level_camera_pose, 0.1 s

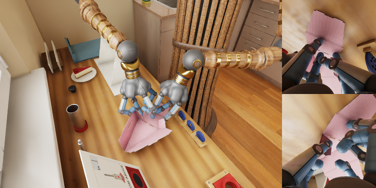R -24 599 504, 14 95 -27, 62 -30 -73, 15, tips 0 0 179, 35 0 132, 0 35 132, -34 0 133. L 68 619 512, -43 88 -22, 80 48 37, 0, tips 0 -28 160, 32 -5 190, -1 -37 190, -33 -4 190. Base. Camera 646, -3 69 72, 100 4 0
R494650376514595473562470427015t500500500i500500500m500500500r500500500 L517655378457588478580548537000t500500500i500500500m500500500r500500500 B500500500

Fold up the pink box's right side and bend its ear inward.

R493650374514595473561470426012t500503498 L517657378459588478580547537000t500499499i511511503m500502500r498506500
